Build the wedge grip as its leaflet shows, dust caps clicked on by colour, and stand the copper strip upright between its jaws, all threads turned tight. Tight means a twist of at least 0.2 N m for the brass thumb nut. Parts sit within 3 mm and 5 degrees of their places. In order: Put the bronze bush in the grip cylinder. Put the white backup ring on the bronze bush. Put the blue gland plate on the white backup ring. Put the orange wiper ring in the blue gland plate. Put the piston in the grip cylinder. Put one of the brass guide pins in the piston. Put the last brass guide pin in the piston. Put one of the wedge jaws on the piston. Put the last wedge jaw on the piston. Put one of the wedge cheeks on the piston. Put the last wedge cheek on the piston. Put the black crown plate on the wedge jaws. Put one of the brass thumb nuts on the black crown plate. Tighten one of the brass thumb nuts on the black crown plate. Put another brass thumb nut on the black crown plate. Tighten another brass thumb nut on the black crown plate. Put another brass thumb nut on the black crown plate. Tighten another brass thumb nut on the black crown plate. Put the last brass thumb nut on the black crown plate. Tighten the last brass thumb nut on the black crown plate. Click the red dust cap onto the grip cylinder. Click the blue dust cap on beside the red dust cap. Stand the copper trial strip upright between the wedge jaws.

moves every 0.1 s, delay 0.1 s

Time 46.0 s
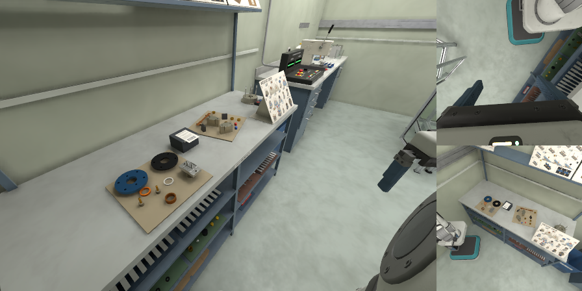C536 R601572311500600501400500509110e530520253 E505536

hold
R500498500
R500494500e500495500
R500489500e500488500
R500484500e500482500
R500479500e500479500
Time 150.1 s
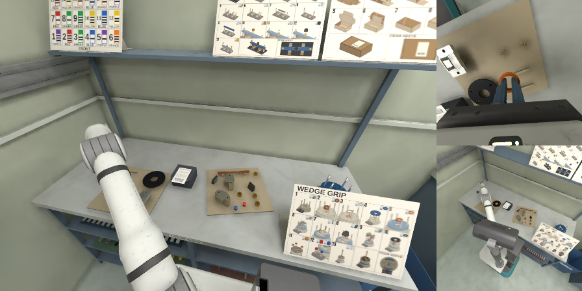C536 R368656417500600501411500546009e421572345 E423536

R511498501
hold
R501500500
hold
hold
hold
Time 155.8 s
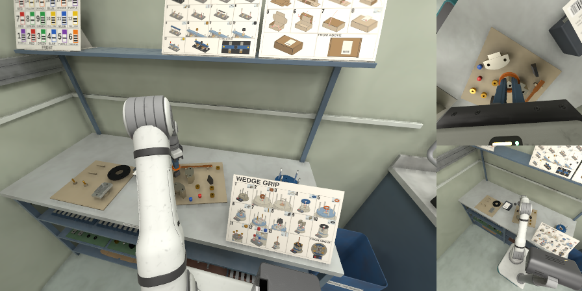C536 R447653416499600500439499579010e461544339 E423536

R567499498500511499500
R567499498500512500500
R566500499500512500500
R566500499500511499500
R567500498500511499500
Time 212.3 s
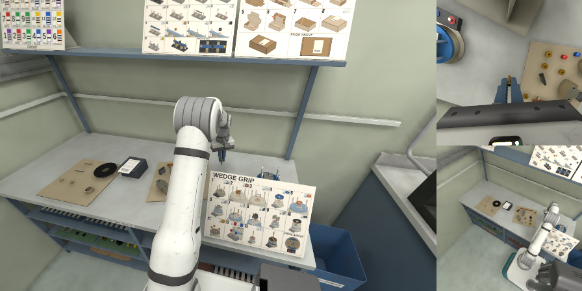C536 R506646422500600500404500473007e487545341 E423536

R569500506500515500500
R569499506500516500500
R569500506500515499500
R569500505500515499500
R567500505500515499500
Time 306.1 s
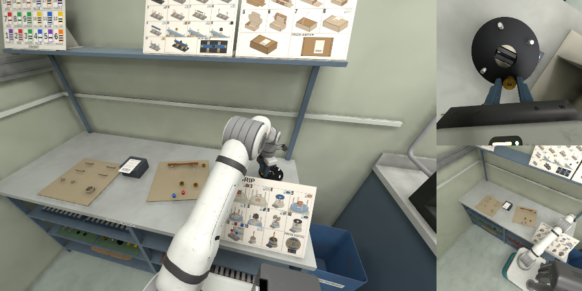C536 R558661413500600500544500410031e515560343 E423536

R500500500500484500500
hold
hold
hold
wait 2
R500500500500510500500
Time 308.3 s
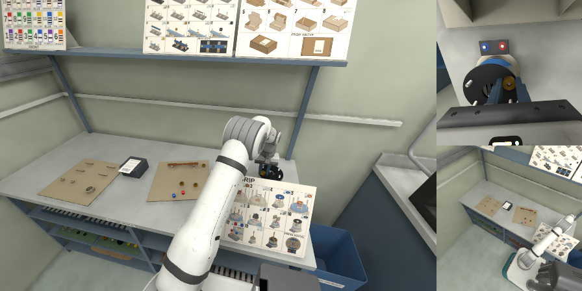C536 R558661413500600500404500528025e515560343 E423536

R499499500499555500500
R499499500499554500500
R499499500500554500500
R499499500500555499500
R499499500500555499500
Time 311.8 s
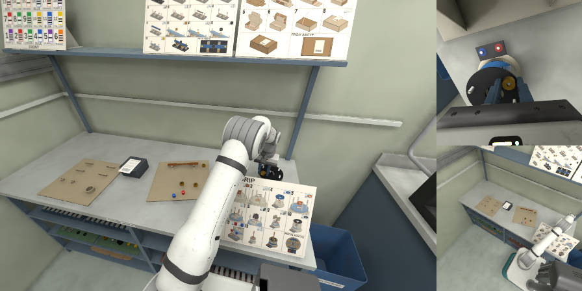C536 R558661413500600500404500527031e515559343 E423536

R500500500500446500500
R500500500500446500500
R500500500500446500500
R500500500500446500500
R500500500500445500500
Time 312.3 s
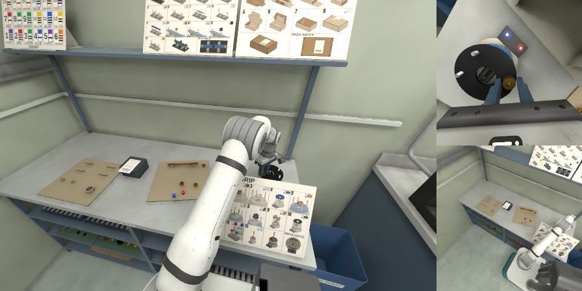C536 R558661413500600500424500435031e515559343 E423536

R500500500499445500500
R500500500500446500500
R499500500500446501500
R500499500500448501500
R500499500500458500500
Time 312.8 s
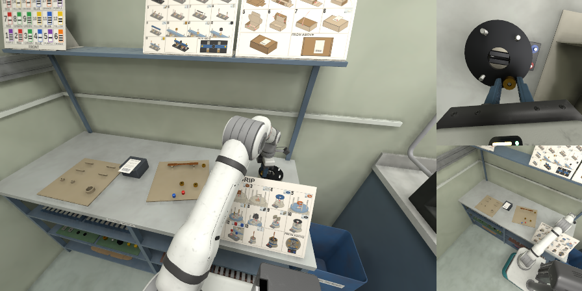C536 R558661413500600500513500401031e515560343 E423536

R500500500500471500483
R499500500500484500500
R500500500
hold
hold
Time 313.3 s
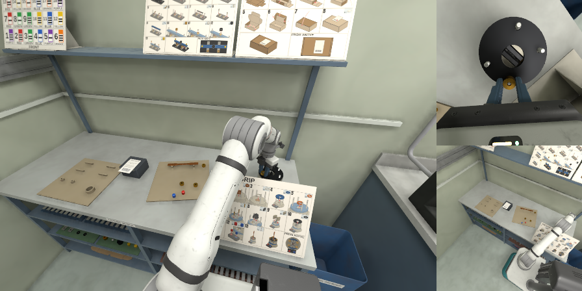C536 R558661413500600500556500417025e515560343 E423536

hold
hold
R500500500500510500500
R500500500500522500500
R500500500500536500500
R500500500500547499500
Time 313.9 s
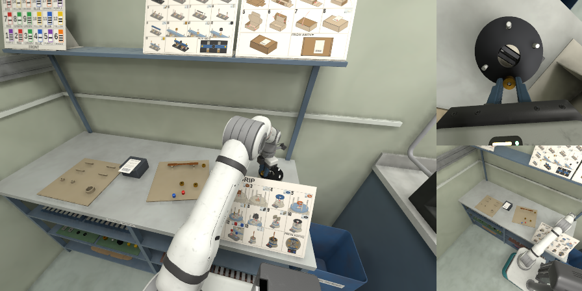C536 R558661413500600500538500407025e515560343 E423536

R500500500500553499500
R500500500500554499500
R500500500500555500500
R500500500500555500500
R500500500500554499500
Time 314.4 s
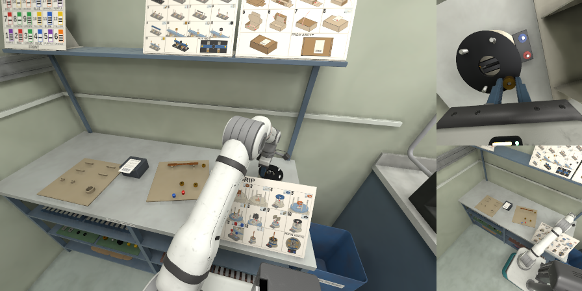C536 R558661413500600500445500416025e515560343 E423536

R500500500500554499500
R500500500500554499500
R500500500500555500500
R499500500500555500500
R499499500500554499500
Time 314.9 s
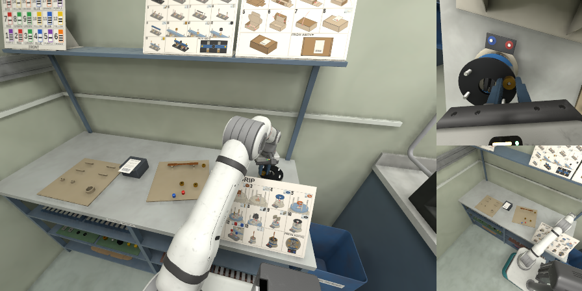C536 R558661413500600500400500499025e515560343 E423536

R499499500500554499500
R499499500500555499500
R499499500500555500500
R499499500500554500500
R499499500500554500500
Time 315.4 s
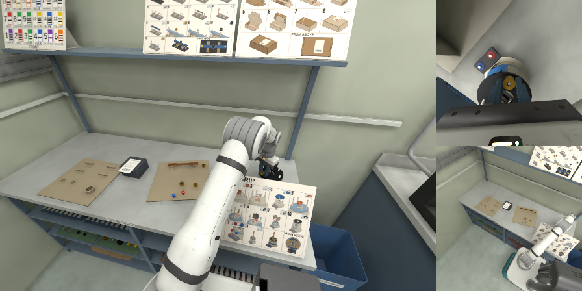C536 R558661413500600500453500588025e515560343 E423536

R499499500500555500500
R499499500500555500500
R499499500500554500500
R499499500500554500500
R499499500499555500500
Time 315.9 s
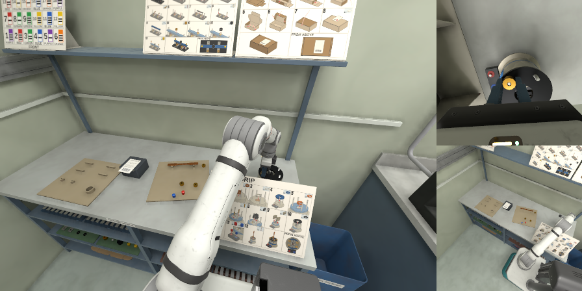C536 R558661413500600500538500592025e515560343 E423536

R499499500499555500500
R499499500500554499500
R499499500500554499500
R499499500500553500500
R499499501500543500500
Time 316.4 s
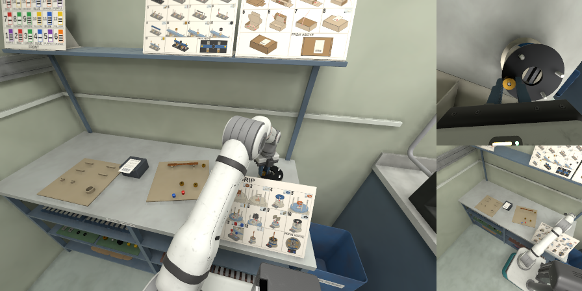C536 R558662413500600500598500519025e515560343 E423536

R499499501500530500510
R499499501500515500506
R499499501500503500500
R500499500500490500500
R500500499500478500500
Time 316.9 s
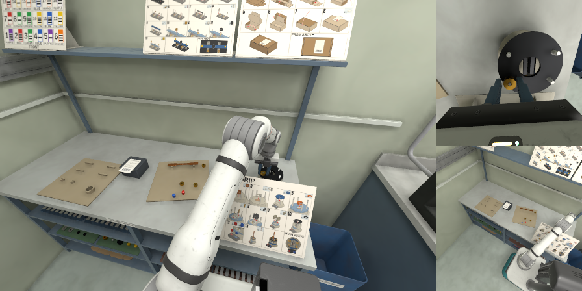C536 R558661413500600500599500484031e515560343 E423536

R500500499500464500500
R500500500500452500500
R500500501500447500500
R500500500500446500500
R500500500500446501500
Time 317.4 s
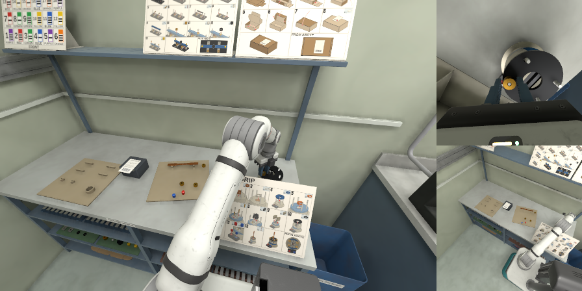C536 R558661413500600500582500557031e515560343 E423536

R500499500500445501500
R500500500500445500500
R500500500500446500500
R499500500500446500500
R500500500500446501500
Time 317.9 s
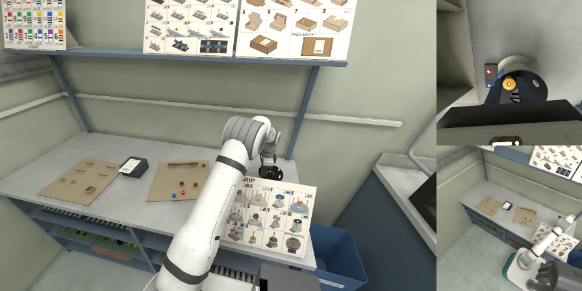C536 R558661413500600500498500600031e515559343 E423536

R500500500500445501500
R500500500500445500500
R500499500500446500500
R500499500500446500500
R500500500500446500500
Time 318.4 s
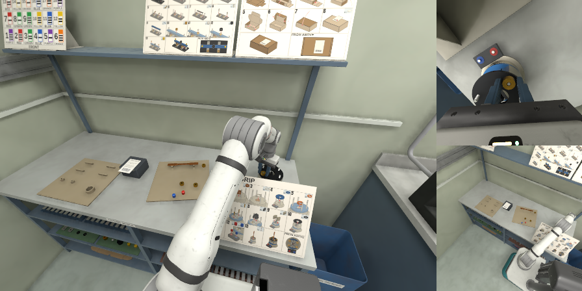C536 R558661413500600500411500545031e515560343 E423536

R500500500500446500500
R499500500500445500500
R500500500500447500500
R500500500500458500500
R500500500500470500500
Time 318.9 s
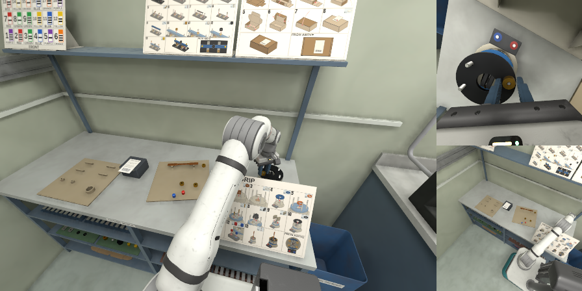C536 R558661413500600500410500456031e515560343 E423536

R500500500500484500500
hold
hold
R499499499500500500483
hold
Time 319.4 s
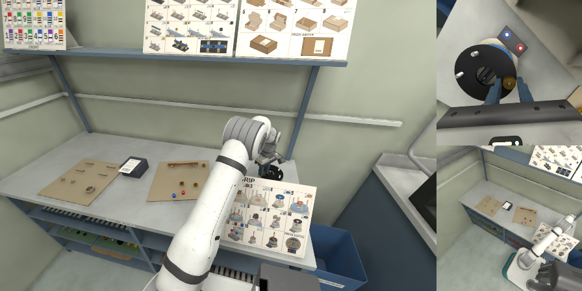C536 R558661413500600500417500444031e515560343 E423536

R500500500
hold
hold
hold
R499500500500510500500
R499500500500522500500
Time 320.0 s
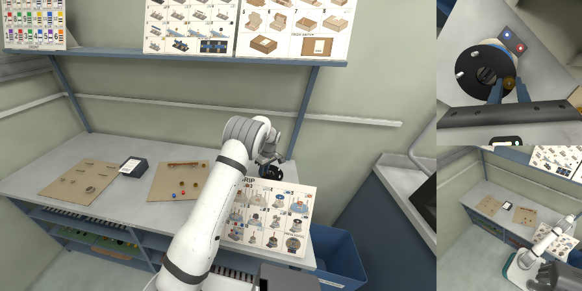C536 R558661413500600500418500443025e515559343 E423536

R499500500500537500500
R499500500500549500500
R499500500500555500500
R499500500500556500500
R499500500500556500500
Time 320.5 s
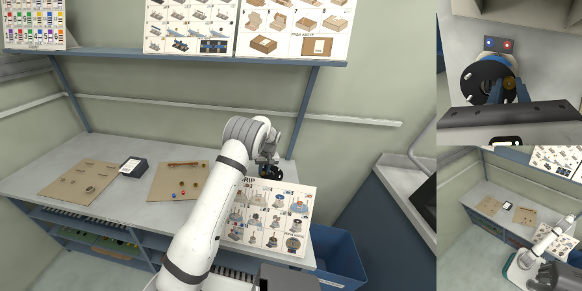C536 R558661413500600500400500509025e515559343 E423536

R499500500500556500500
R499500500500556500500
R499500500500556500500
R499500500499556500500
R499500500499556500500
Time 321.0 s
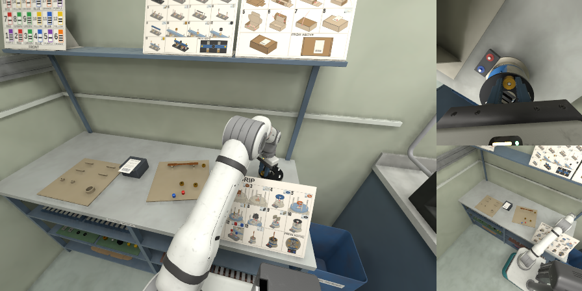C536 R558661413500600500455500589025e515559343 E423536

R499500500500556499500
R499500500500556499500
R499500500500556500500
R499500500500555500500
R500500500500545500500
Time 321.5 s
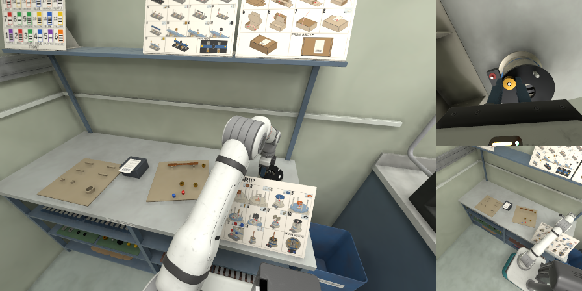C536 R558661413500600500559500580026e515559343 E423536

R500500499500531500500
R500500499500516500500
hold
hold
R500500499499511500500
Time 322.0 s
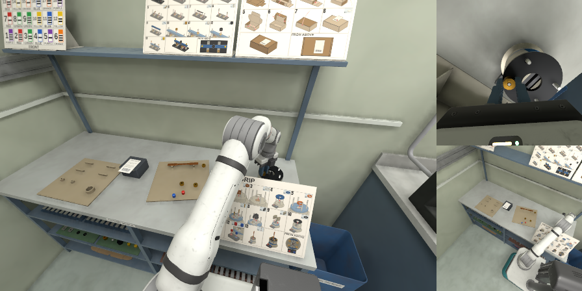C536 R558661413500600500585500552024e515559343 E423536

R500500499499522500500
R500499499500527500500
R500499499500525500500
R499499499500517500500
R499499500
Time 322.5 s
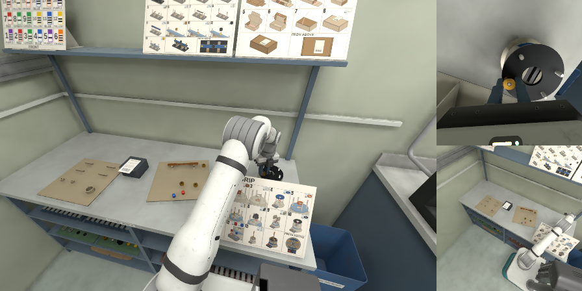C536 R558661413500600500598500520024e515559343 E423536

hold
hold
R499499500500512500500
R499499500500522500500
R499500500500527500500
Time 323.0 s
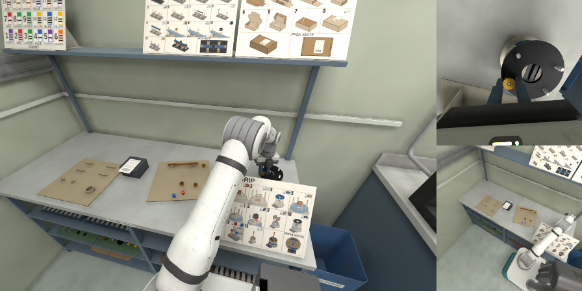C536 R558661413500600500599500512025e515560343 E423536

R499500500500526500500
R499500500500517500500
hold
hold
R499500500500500500510
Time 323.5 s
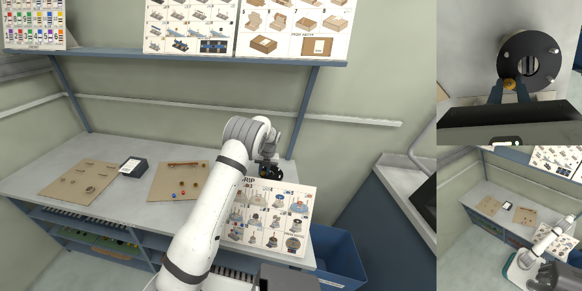C536 R558661413500600500598500478025e515560343 E423536

R499500500500500500508
hold
hold
hold
hold
R500492500
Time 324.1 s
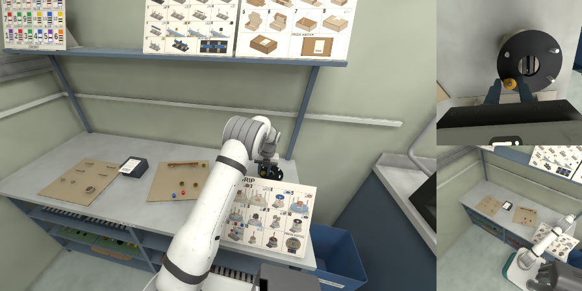C536 R558661413500600500598500478033e515559343 E423536

R499483500
R491474500500496500500
R481472501500490500507
R471482502500475500500
R464497502500462500500
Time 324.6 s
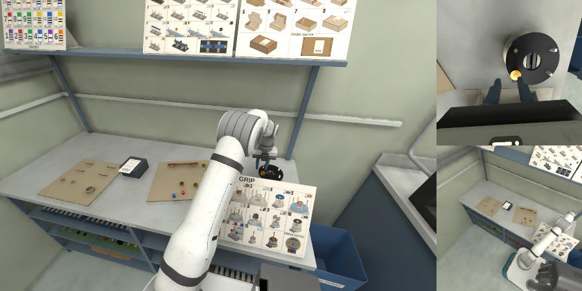C536 R551651413500600501600500496040e510553340 E423536

R457507503499455501500
R453508503499453501500
R450508503500453500500
R450508502500453500500
R450508502500453501500
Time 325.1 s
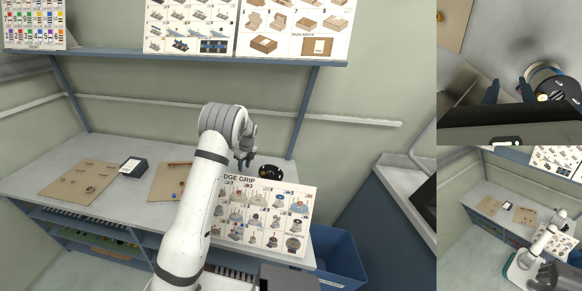C536 R529654415501600500576499565040e501549340 E423536

R450508503500454501500
R450508503500454501500
R450509503500453500500
R450509503500453500500
R450509503500454501500
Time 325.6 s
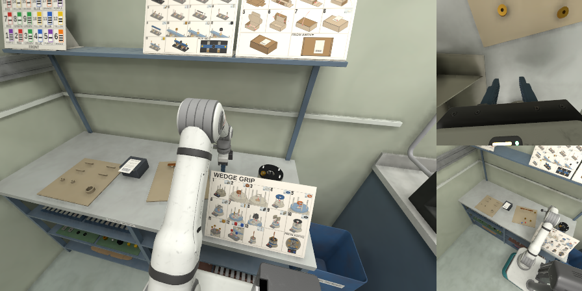C536 R502659416501600500500500600040e488547342 E423536

R450508503499454501500
R451509503499453501500
R457509502500453501500
R464509502500455501500
R470512501500462500500
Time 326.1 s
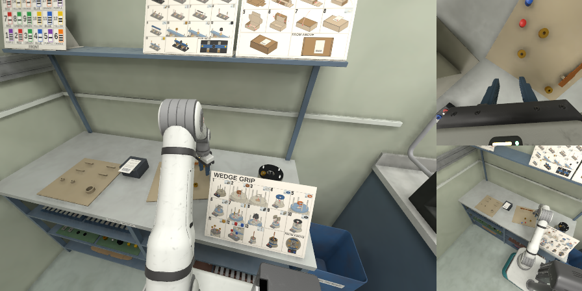C536 R478664417500600500425500566040e477548344 E423536

R473518502500471500500
R477529501500484501500
R482537501
R490534501
R496523501
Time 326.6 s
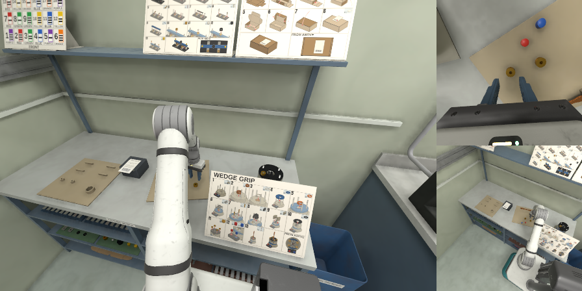C536 R466679418500600499407500536040e469556352 E423536

R499511499
hold
hold
hold
R501504501
R501510501
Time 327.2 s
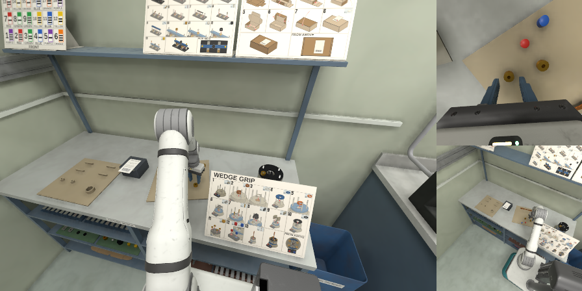C536 R465682418500600500407500537040e469558353 E423536

R501516501
R500517500
R500515500
R500512500
R500507500
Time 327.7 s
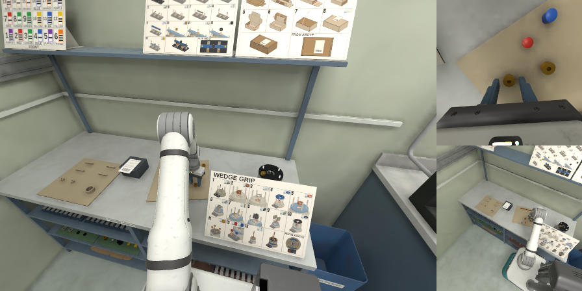C536 R466689418500600500407500537040e469562356 E423536

hold
hold
R500500500500500500474
R500500500
hold
hold
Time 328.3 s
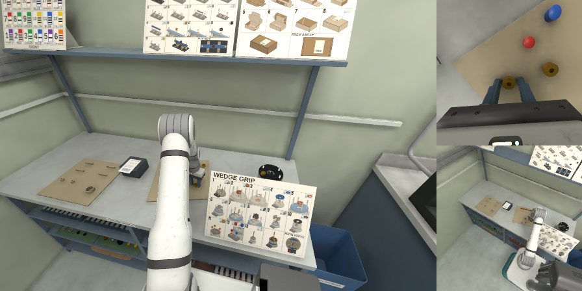C536 R466691418500600500407500537031e469563357 E423536

hold
hold
R500498500
R500491500
R500481500
R500464500
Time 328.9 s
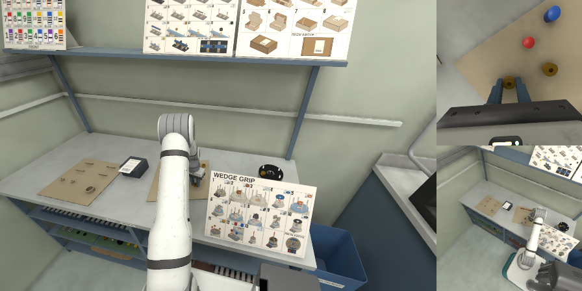C536 R466689418500600500407500537025e469562356 E423536

R501449500
R504438500
R508437500500498499500
R519448501500491500500
R531464501499481500500
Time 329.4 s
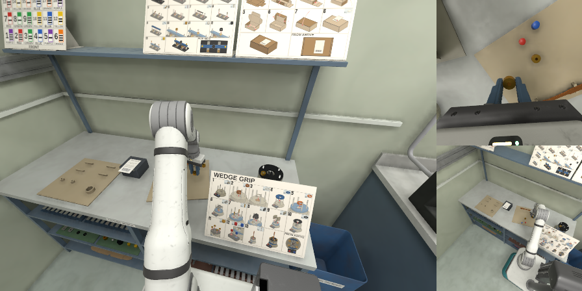C536 R468660419500600501406500534025e471546343 E423536

R545481502499470500500
R555491503500461500500
R562497502500456500500
R566498501500455500500
R567499502500456500500
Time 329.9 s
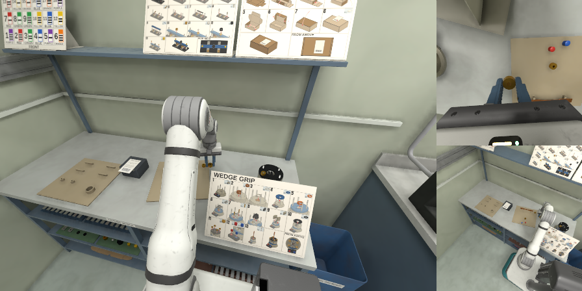C536 R491653419500600500402500480025e482545341 E423536

R567499502500456500500
R568498502500455499500
R568498502500455499500
R567498502500456500500
R567499502500456500500
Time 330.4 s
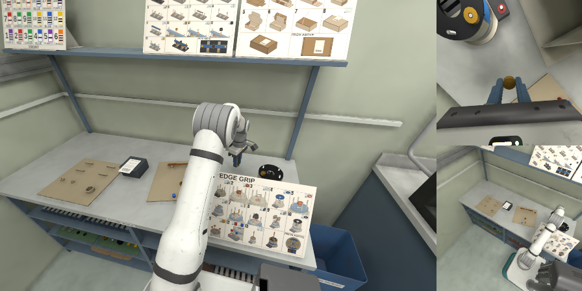C536 R527652420500600500446500416025e499551343 E423536

R567499502501456500500
R567499502501456500500
R567498502501456500500
R565499502500457500500
R553501501500462499500
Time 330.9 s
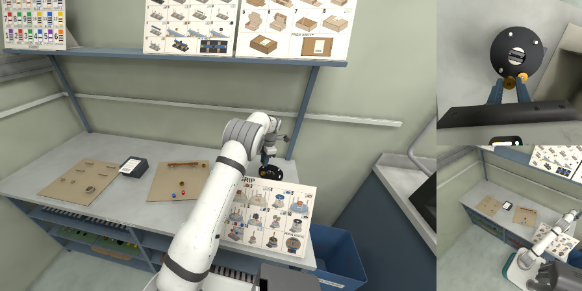C536 R562651421499600500523500403025e517564346 E423536

R538504501500470499500
R522508501501483499500
R513513501501494500500
R506510500500499500500
hold
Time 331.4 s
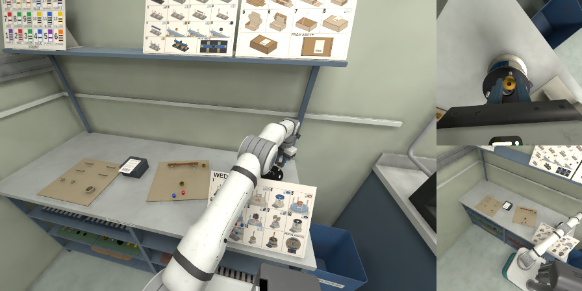C536 R581655422500600500562500422025e527579348 E423536

hold
hold
R500503500
R499506500
R499507500
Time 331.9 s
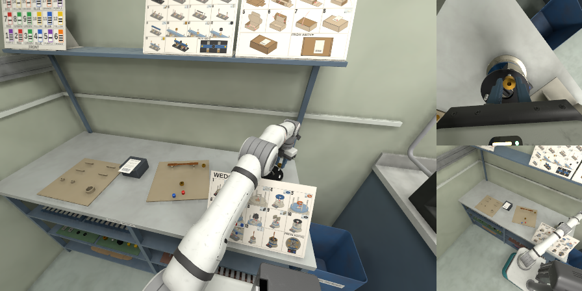C536 R581656422500600500562500422025e527579348 E423536

R499505500
R500504500
R500505499
hold
hold
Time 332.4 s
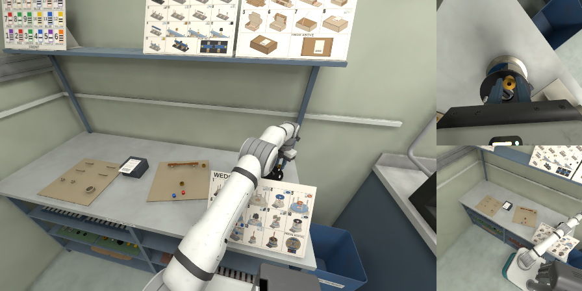C536 R581658422500600500562500422025e528580349 E423536

R500502500
R500498499
hold
hold
R500500500
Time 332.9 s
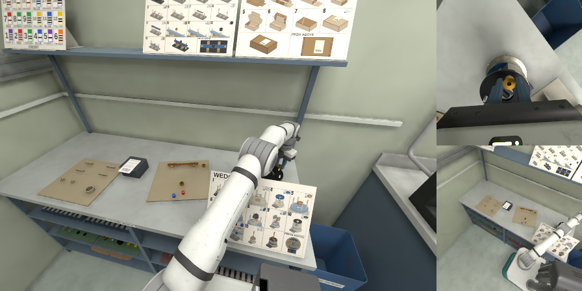C536 R581657422500600500562500422025e527579349 E423536

hold
R500503500
R500505500
R500505500
hold
